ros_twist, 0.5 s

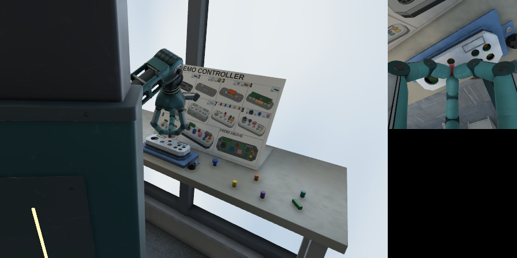R 285 -177 68, -1 0 -100, -98 18 1, 6, tips 0 -12 136, 9 5 137, -10 6 137. Base. Camera -400 -141 376, 91 -15 -38, -14 -99 6

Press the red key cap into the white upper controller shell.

twist: {linear: {x: 0.001, y: 0.001, z: -0.009}, angular: {x: 0.00, y: 0.00, z: 0.00}}
gripper: {position: 0.000}
thumb: {thumb_x: 0.000, thumb_y: -0.002, thumb_z: 0.002}
index: {index_x: 0.004, index_y: 0.000, index_z: 0.002}
middle: {middle_x: 0.000, middle_y: 0.000, middle_z: 0.000}
cmd_vel: {linear: {x: 0.000, y: 0.000}, angular: {z: 0.000}}
